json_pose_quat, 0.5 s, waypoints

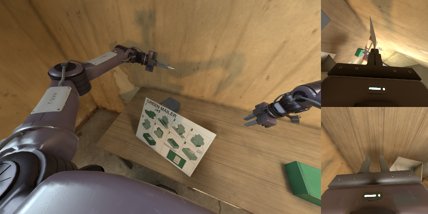R 611 -309 211, 14 26 -96, -99 0 -14, 28. L 733 210 384, 31 -90 -30, 39 -17 91, 0. Base. Head 20 48. Camera 133 30 709, 62 23 -75, 34 -94 0
{"right": {"position": [0.611, -0.309, 0.211], "rotation": [0.142, -0.706, 0.693, 0.041], "gripper": 0.028}, "left": {"position": [0.733, 0.210, 0.384], "rotation": [0.592, 0.765, 0.255, 0.003], "gripper": 0.000}, "base": [0.000, 0.000, 0.000], "head": [0.348, 0.837]}

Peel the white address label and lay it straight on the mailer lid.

{"right": {"rotation": [0.143, -0.705, 0.693, 0.042]}, "left": {"position": [0.733, 0.210, 0.385], "rotation": [0.591, 0.765, 0.255, 0.003]}, "base": [-0.014, -0.078, -0.007], "head": [0.347, 0.838]}
